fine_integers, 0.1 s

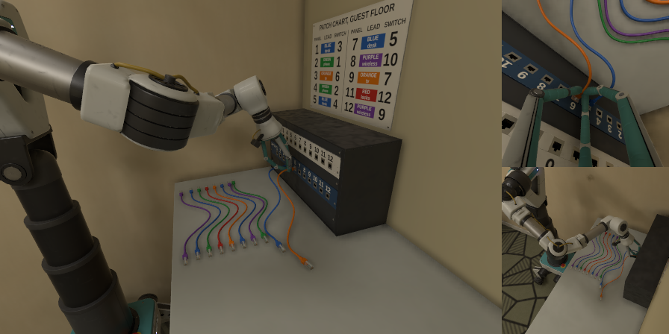R 701 18 920, 40 6 -91, -16 99 0, 0, tips 0 -13 198, 3 0 198, -3 1 199. Base. Camera 395 -685 1262, 22 89 -40, 96 -27 -6
70132,1811,92029,-2171,27141,444,6,0,-1314,19793,337,-38,19826,-251,114,19915,0,0,0

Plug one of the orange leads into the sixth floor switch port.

70871,1730,92328,-2185,26988,451,7233,0,2434,17934,-4466,-2571,16464,4496,-2618,16435,18,-11,0
